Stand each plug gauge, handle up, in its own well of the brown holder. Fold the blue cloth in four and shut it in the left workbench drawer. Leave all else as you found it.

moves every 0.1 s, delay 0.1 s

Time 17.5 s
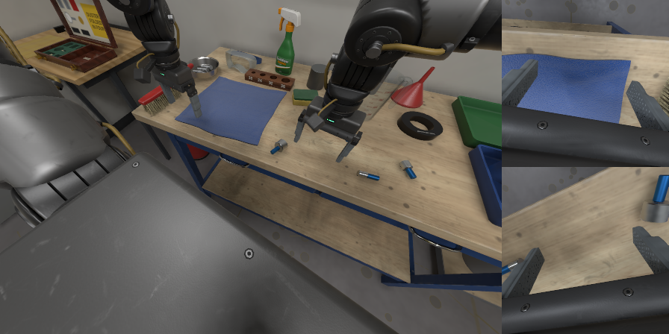C556 R541588324500600500418500557110e583507279 L444584362500600500418500557110e393495331 E535556

hold
R500498500 L500498500
R500493500e500493500 L500493500e500493500
R500486500e500486500 L500486500e500486500
R500478500e500479500 L500478499e500479500
R500473499e500475499 L500473499e500475498
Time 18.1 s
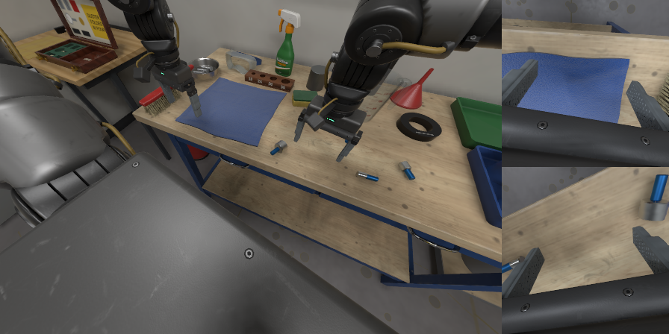C556 R541587324500600500418500557110e582507279 L444583362500600500418500557110e394495331 E535556

R500472499e500473499 L500471499e500474498
R500473499e500474499 L500473500e500474499
R501475500e500475500 L500475500e500475500
R500474501e500474500 L500474500e500475500
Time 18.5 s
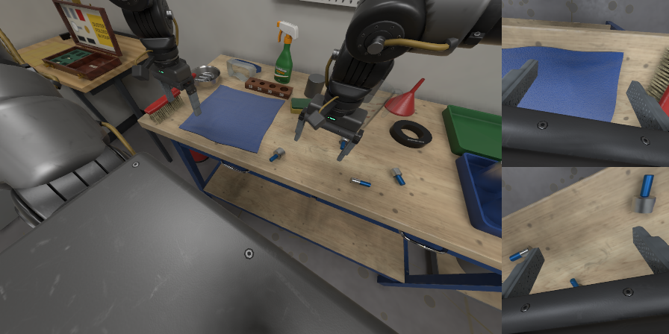C556 R541586324500600500418500557110e582506279 L444582362500600500418500557110e393494330 E535556

R500475500e500475500 L500475500e500475500
R500476500e500476500 L500476500e500476500
R500476499e500476500 L500476500e501476500
R500475500e500476500 L500475500e500476500
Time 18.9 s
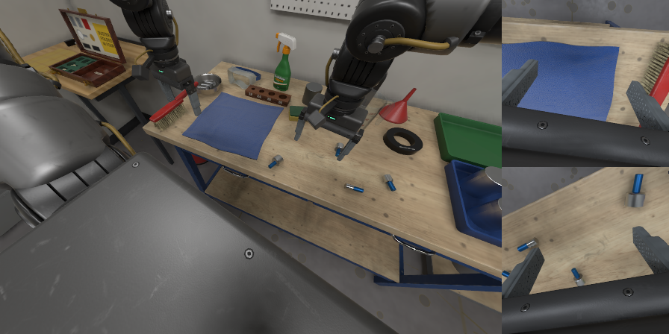C556 R541586324500600500418500557110e582506279 L444582362500600500418500557110e394494330 E535556

R500476500e500476500 L501476500e500476500
R500478500e500477500 L501478499e500477501
R500479499e501478500 L500479499e500477501
R500481499e501479501 L500481500e500479502
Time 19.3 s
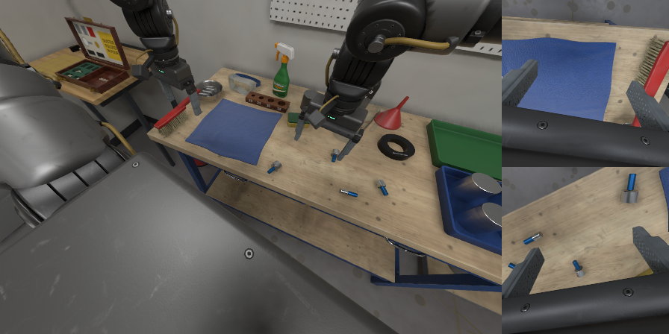C556 R541586324500600500418500557110e582506279 L444582362500600500418500557110e394494330 E535556

R501487500e501486502 L500487500e500485503
hold
hold
R500500500 L500500500
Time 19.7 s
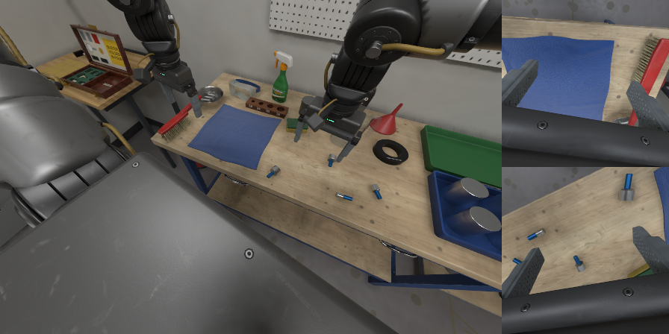C556 R541588324500600500418500557110e583508280 L444584362500600500418500557110e394495331 E535556

hold
hold
E499500
E486499
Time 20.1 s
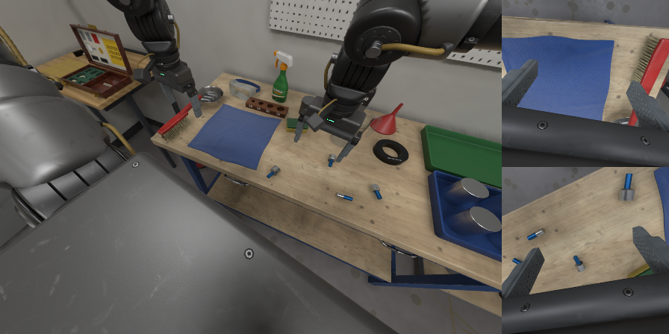C556 R541588324500600500418500557110e583507280 L444584362500600500418500557110e393495331 E535556

E459498
E425496
E398495
E388494
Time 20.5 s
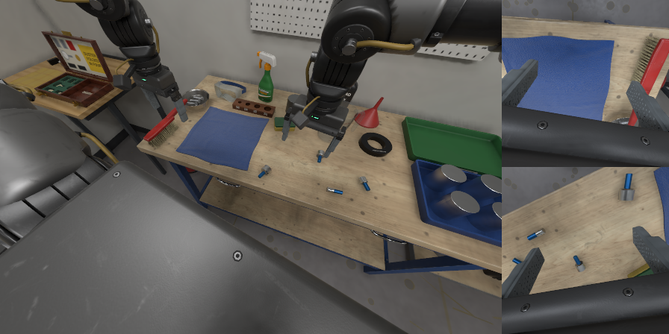C556 R529588329500600500411500546110e576507290 L428584354500600500411500546110e382495317 E528556

E399495
E429497
hold
hold
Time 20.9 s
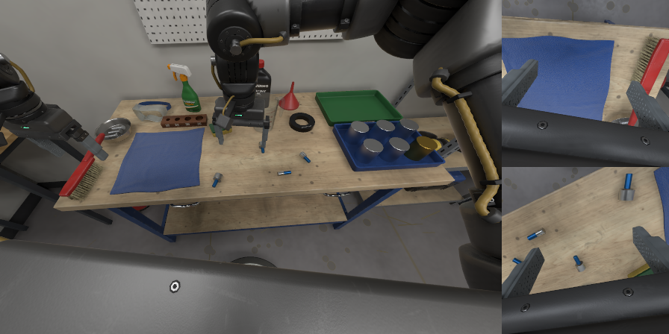C555 R487588333500600500400500505110e545508317 L384584315500600500400500505110e357495262 E503555

hold
hold
hold
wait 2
B494500500
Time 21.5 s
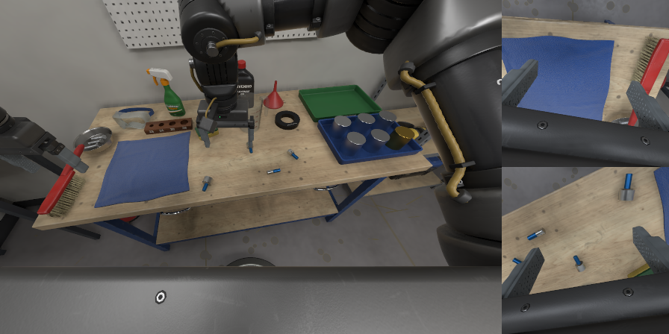C554 R481588333500600500400500499110e540508320 L380584308500600500400500500110e356495254 E500554

B481500500
B465500500
B452500500
B444500500
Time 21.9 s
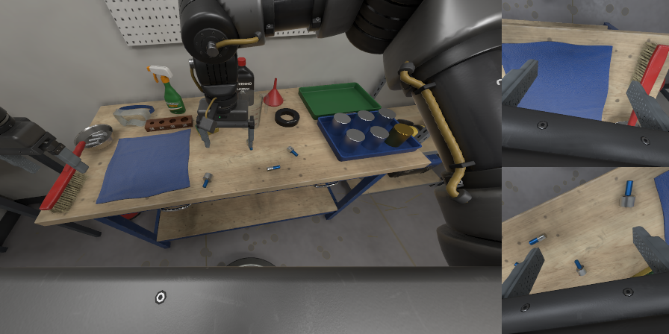C555 R481589332500600499400500499110e540508317 L380585307500600499400500500110e356495251 E500554

B445500500
B452500500
B466500500
B483500500
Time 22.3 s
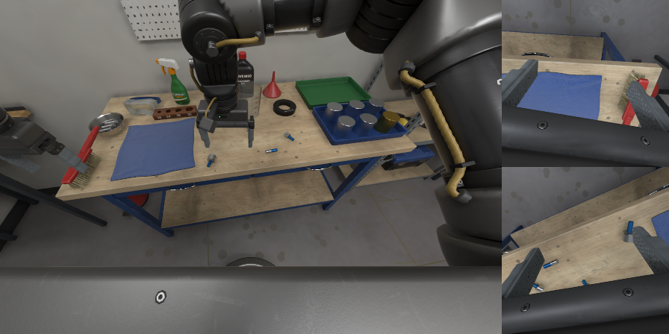C554 R481588333500600501400500499110e540508321 L380584309500600501400500500110e355496254 E500555

hold
hold
hold
hold
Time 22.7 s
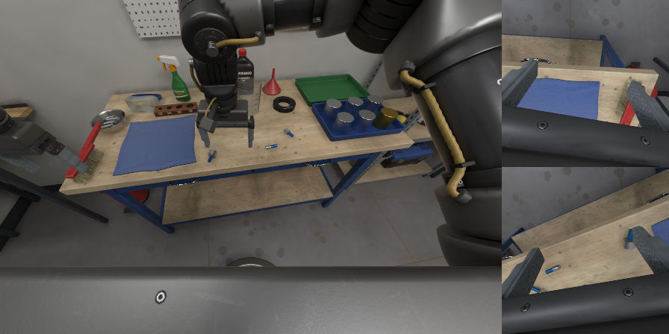C555 R481588333500600500400500499110e540508319 L380584308500600500400500500110e356495253 E500554

hold
R509489498500503500500e509486495 L500499498500500500460
R521481500500506500500e520472489 L500500501500500500460
R542479501500512500500e540462485 L501500501500500500460
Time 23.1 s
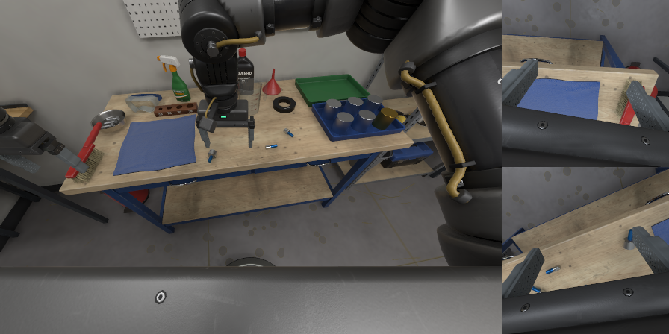C554 R481587333500600500400500500110e541507320 L380584308500600500400500500110e356495254 E500554

R559484498500516500500e555470489 L502500500500500500460
R570490497500519500500e566483494 L502499499500500500460
R573495497500519500500e569495497 L501499500500500500470
R572500498499518500500e566493490
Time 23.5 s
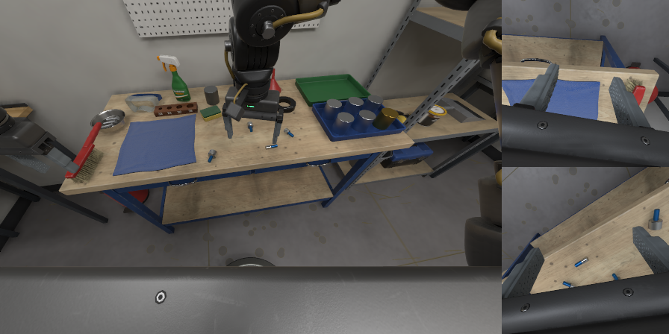C554 R501581332500600501402500519110e560495316 L380584308500600500400500500056e356496254 E500554

R570502498499517500500e564493485
R570503497499517500500e562497482
R571504497500517499500
R572506497500517499500
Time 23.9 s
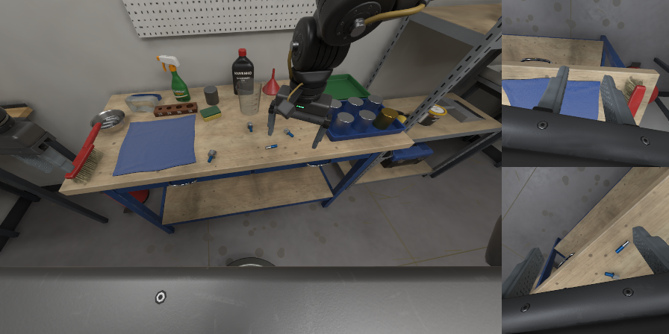C555 R528581331500600500409500541110e585494311 L379584308501600500400501500040e356496253 E500554

R571507498500517500500
R571508498500517500500
R571508498500518499500e554514471
R571509498500518499500e548511468 L500500499
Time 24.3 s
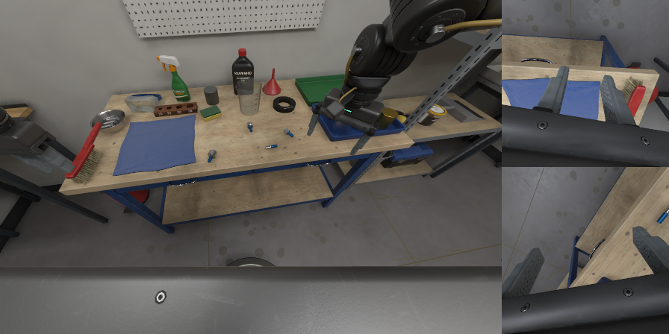C554 R554584331499600500420499561110e608499303 L379584308500600500400500500040e355496254 E500554

R569509497500519499500e542507465
R559508498500517500500e534508470
R545507498500513499500
R525504500500508499500
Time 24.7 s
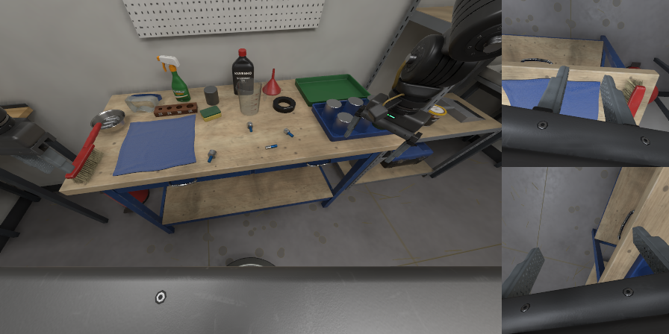C554 R580587330499600500437499578110e625503290 L379584308500600500400500500040e355496254 E500554

R510501501
R501499501
hold
hold
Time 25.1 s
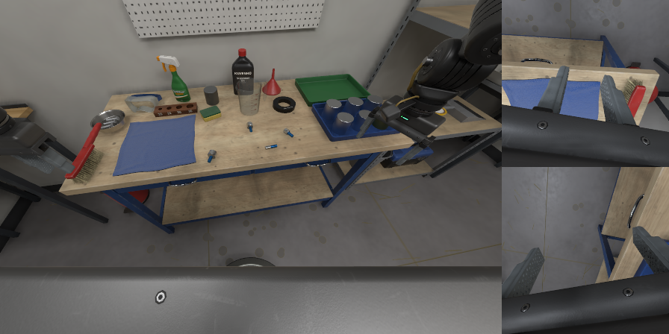C555 R586588330500600500443500582110e629505287 L379584308500600500400500500040e355496253 E500554

hold
L499500500501499500500
L496503499501497500500
L492506498502496499500
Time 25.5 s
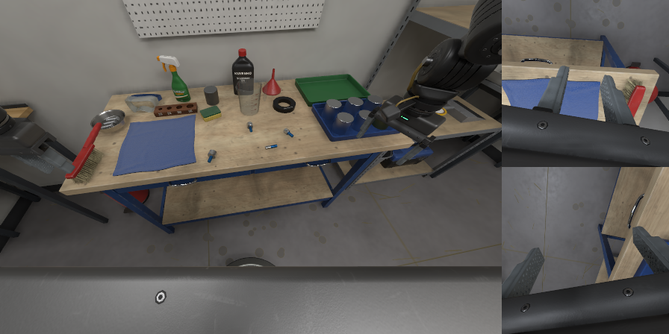C554 R586588330500600500443500582110e628504287 L379584308500600500400500499040e355496253 E500554

L489508497503494498500e489513486
L487511496504492496500e486518481
L487515495505491495500e485522480
L488520495505490495500
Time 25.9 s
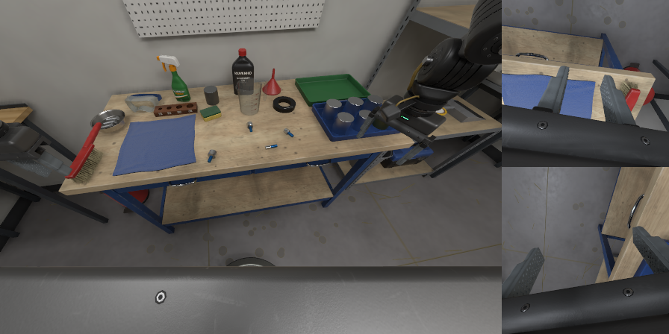C554 R586588330500600500443500582110e629504287 L376587307503600504400503492040e351500249 E500554

L489525496505489495500
L492530497505488493500
L497534499505489492500
L504537502505490491500
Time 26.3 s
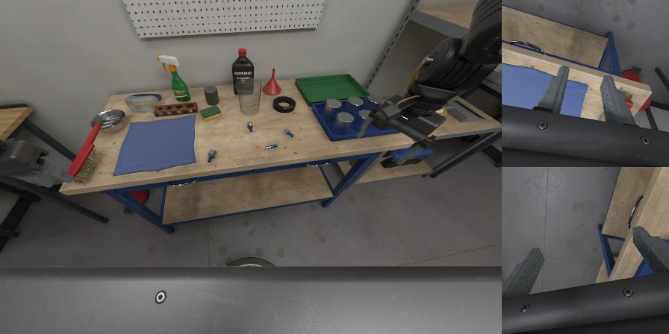C554 R586588330500600500443500582110e629504287 L372596305510599511403512478040e344513241 E500554

L512541505505491491500e485554493
L520543510505492491500e487560500
L530543515504494491500e490563510
L538542519503497491500
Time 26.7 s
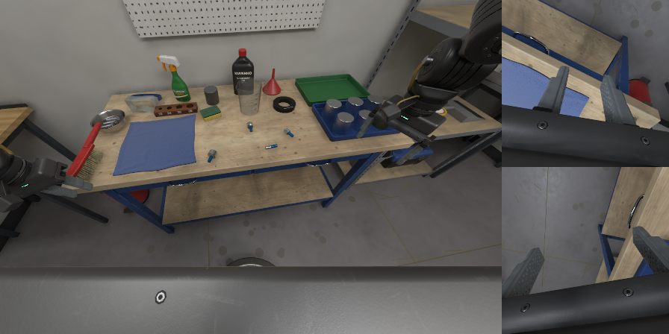C554 R586588330500600500443500582110e629504288 L375611307520596520409525468040e338534238 E500554

Re500500500 L547539523503499492500e501559530
L554534526504502493500e506554538
L561528530505504495500e511547547
L564524529504506496500e516540553
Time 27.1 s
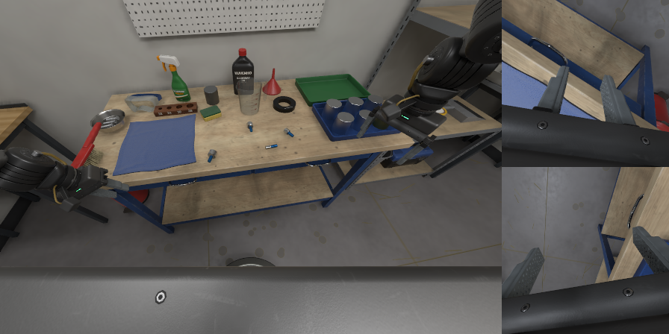C554 R586588330500600500443500582110e629504287 L392626316530592524413537467040e338556249 E500554

L567517529505508498500e522531560
L566511528506510501500e526521563
L563505526507511503500e530510564
L559501524508512505500e534501564
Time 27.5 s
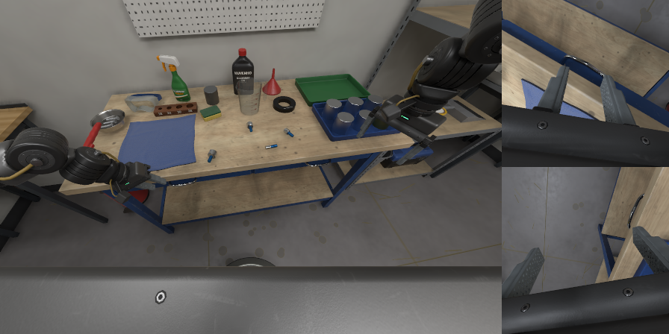C555 R586588330500600500443500582110e629504287 L416634327535590526411541478040e345569270 E500554

L553497522509512507500e535492561
L546494521510512509500e536484557
L539492520510512510500e537478552
L533490518511511511500e538474547
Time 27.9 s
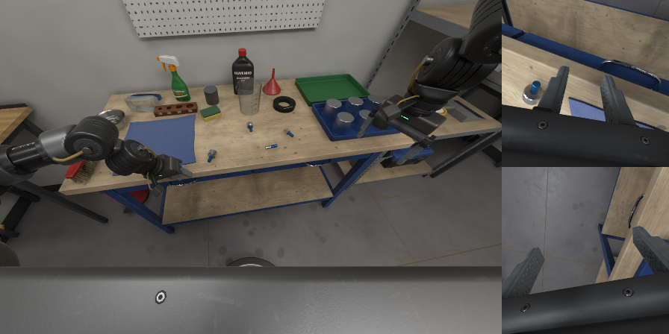C554 R586588330500600500443500582110e629504287 L437633336531590531406534497040e358567294 E500554

L527489517511510511500e537470541
L520488516511509511500e534468534
L515488516511507510500e531468528
L510488515510506510500e529470524
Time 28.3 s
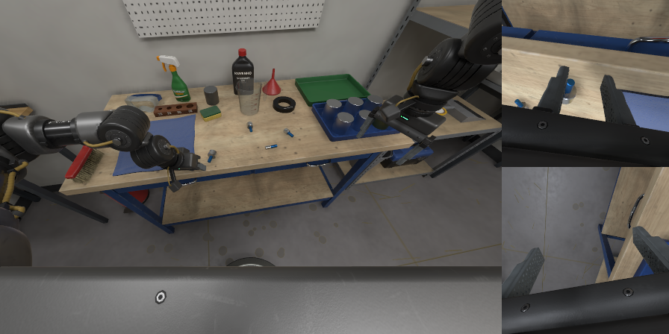C554 R586588330500600500443500582110e628504287 L448630342523589540403519514040e371557310 E500554

L507489513509506509500e525474519
L505490511508505508500e522478514
L503492508506504506500e517483511
L502493507505502504500e513485507
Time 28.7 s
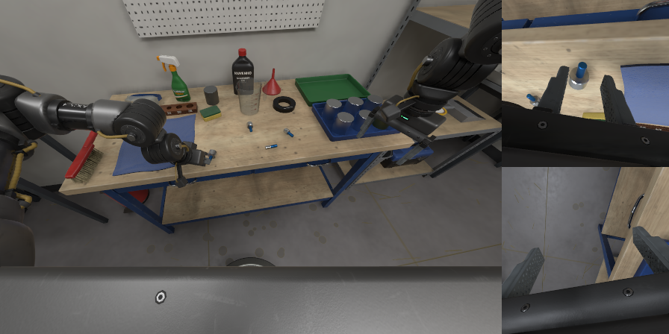C554 R586588330500600500443500582110e628504287 L451625348516586549403505523040e381546317 E500554

L500496504503501503500e508492504
Le504497502
hold
hold
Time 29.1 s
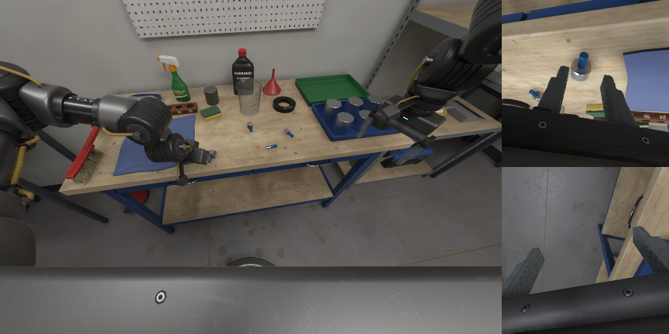C554 R586588330500600500443500582110e629504287 L451624350514584553403500526040e385543319 E500554

hold
hold
L502506503
L503513507500499500500
L505521511500498500500
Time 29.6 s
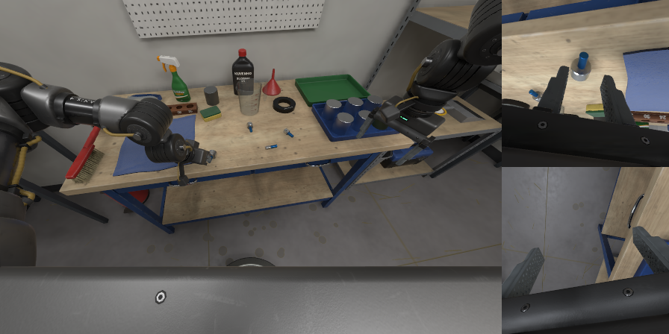C554 R586589330500600500443500582110e629505288 L451624350514584553403500525040e385544319 E500554

L506524514500497500500
L506524513
L504520512
L502514509
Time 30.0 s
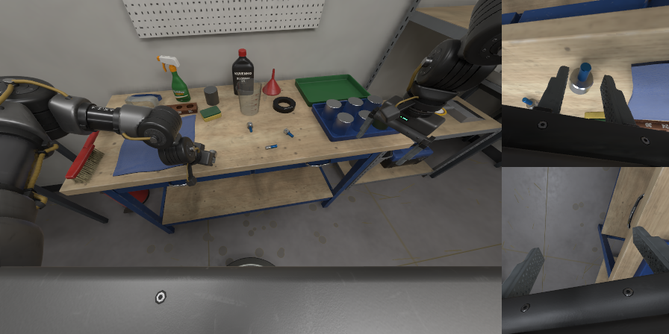C555 R586589330500600500443500582110e629505287 L454633354512584553403500523040e388551321 E500554

L501509506e502505500
L501505503
hold
hold
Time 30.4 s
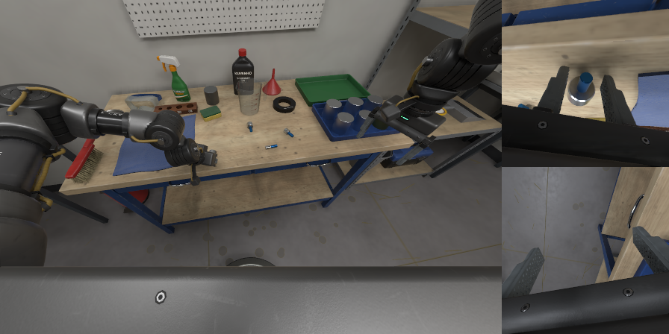C554 R586588330500600500443500582110e629504287 L454637357512584553403500523040e389554321 E500554

hold
hold
L499500499500500500460
hold
hold
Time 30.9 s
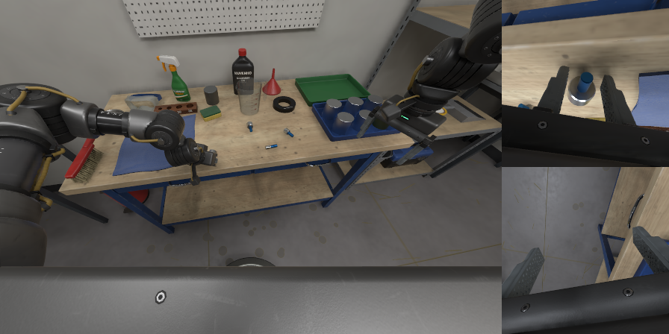C554 R586588330500600500443500582110e629504287 L454637357512584553403500523040e388554321 E500554

L500500500
hold
hold
hold
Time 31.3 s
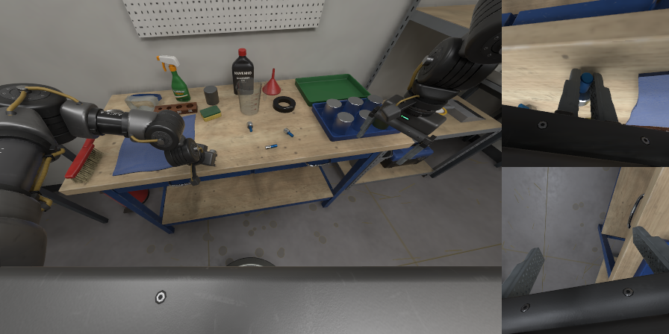C554 R586588330500600500443500582110e629504287 L454637357512584553403500523013e388554321 E500554

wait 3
L500488500
L500475500
L501457501
L501448500
L500442500e500453496
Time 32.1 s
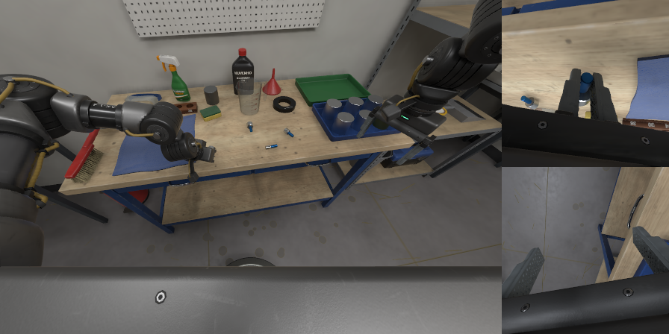C555 R586588330500600500443500582110e629504287 L454629357512584553403500523013e388548321 E500554

L500443499e500453494
L500451500e500460493
L500461500e501471494
L500478500e500484496
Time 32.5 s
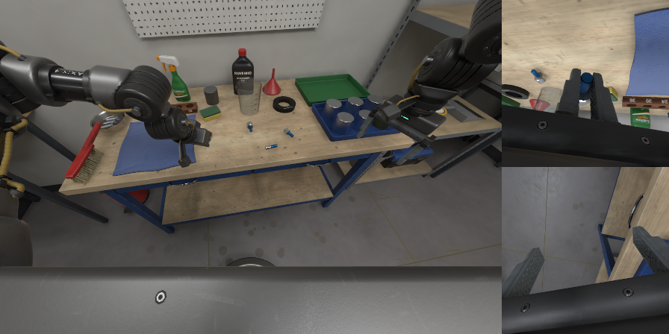C554 R586588330500600500443500582110e629504287 L454609357512584553403500523013e388531319 E500554

Le500492498
L500498500
hold
hold
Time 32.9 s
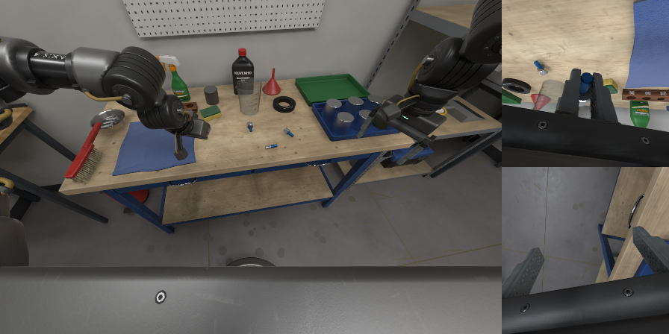C555 R586588330500600500443500582110e629504287 L454603357512584553403500523013e388527318 E500554

B500500502
B500500508
B500500518
B500500529
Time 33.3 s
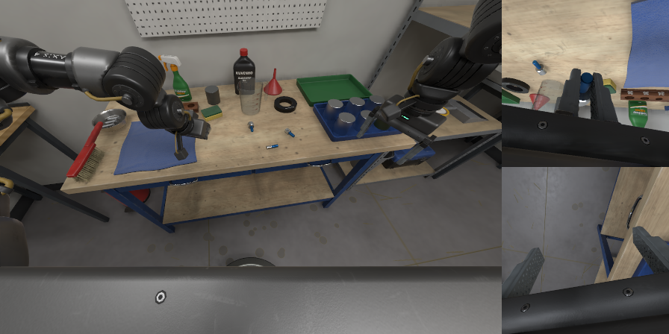C554 R586588330500600500443500582110e629504287 L454603357512584553403499523013e389527319 E500554

R498500500 L498500500 B500500539
L497500499 B500500548
R498499500 L498499499500499499500 B500500556
L498499499 B500500563
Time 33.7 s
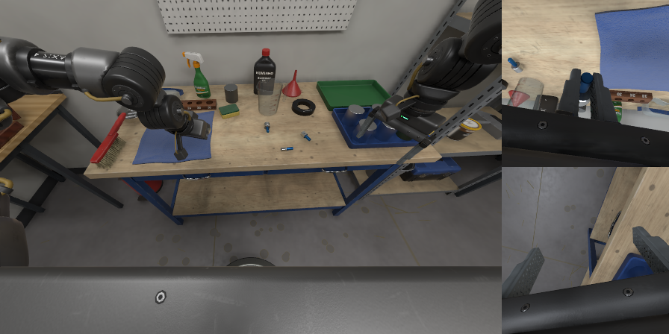C555 R586588330500600500443500582110e628504287 L454603357512584553403500522013e388527318 E500554

R499499500 B500500569
R499500500 B500500575
R499500500500499500500 B500500580
B500500583
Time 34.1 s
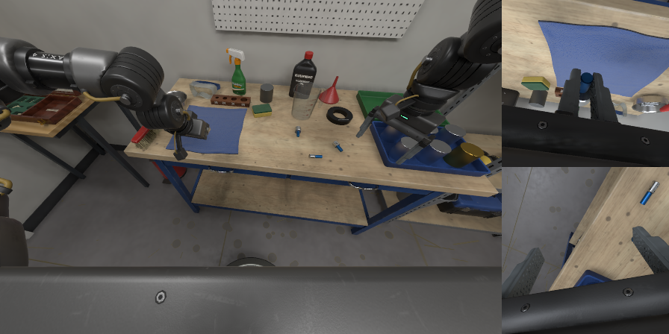C555 R586588330500600500443500582110e630504284 L454603357512584553402500522013e390527321 E500554

B500500585
B500500586
B500500585
B500500586
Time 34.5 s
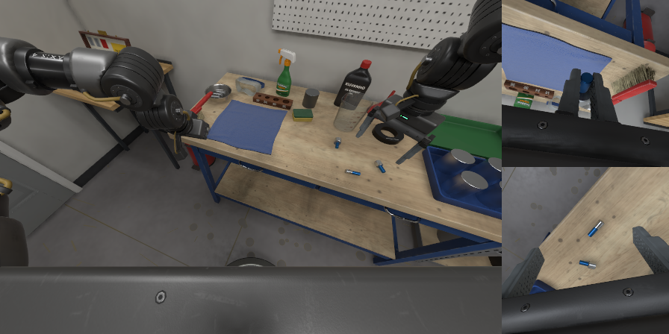C555 R586588330500600500442500581110e630504283 L454603357512584553402500522013e391527321 E500554

B500500581
B500500578
B500500572
B500500567
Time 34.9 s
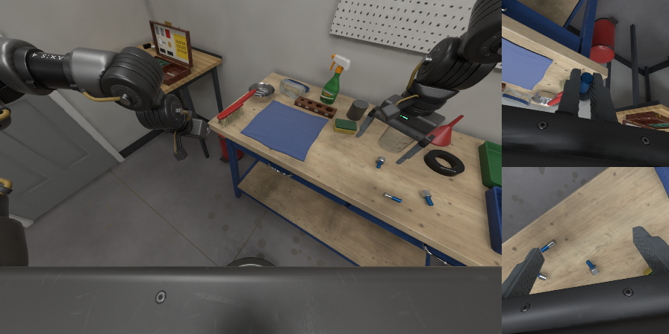C555 R586588330500600500442500581110e630504284 L454603357512584553402500522013e391527321 E500554

B500500559
B500500551
B500500543
R501500499 B500500534
